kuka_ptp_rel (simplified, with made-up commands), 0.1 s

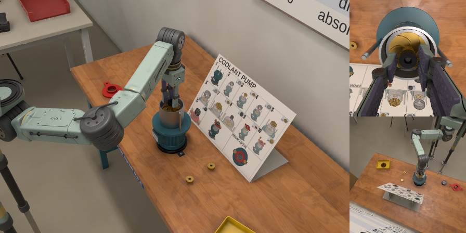R joints 51 104 -76 89 -76 104 -152, 755 -41 974, 0 0 -100, -23 97 0, 31. Torso joints 614. Base. Camera 393 -960 1809, 28 68 -68, 93 -38 0

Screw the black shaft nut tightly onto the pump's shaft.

PTP_REL {A1 -0.01, A2 -0.04, A3 0.04, A4 -0.04, A5 -0.10, A6 0.06, A7 -1.24}
GRIP(15.3)
